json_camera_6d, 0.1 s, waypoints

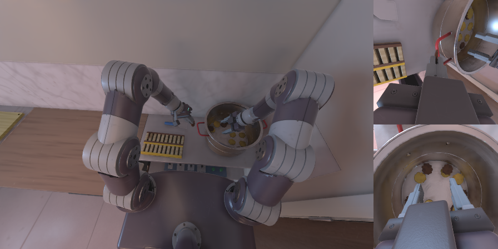R 220 15 775, -44 31 85, 0 -94 34, 58. L 23 -21 739, 51 45 73, 84 -8 -54, 4. Base. Camera 1620, 0 -55 -83
{"right": {"position": [0.220, 0.015, 0.775], "rotation": [-0.900, -0.152, -0.409, 0.003, -0.940, 0.341], "gripper": 0.058}, "left": {"position": [0.023, -0.021, 0.739], "rotation": [0.184, -0.890, 0.417, 0.838, -0.080, -0.540], "gripper": 0.004}, "base": [0.000, 0.000, 0.000]}

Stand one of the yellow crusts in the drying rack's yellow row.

{"right": {"position": [0.266, 0.051, 0.813], "rotation": [-0.937, 0.141, -0.319, -0.262, -0.888, 0.377], "gripper": 0.058}, "left": {"position": [-0.091, 0.005, 0.777], "rotation": [0.168, -0.861, 0.480, 0.935, -0.016, -0.355], "gripper": 0.000}, "base": [0.001, 0.001, 0.000]}
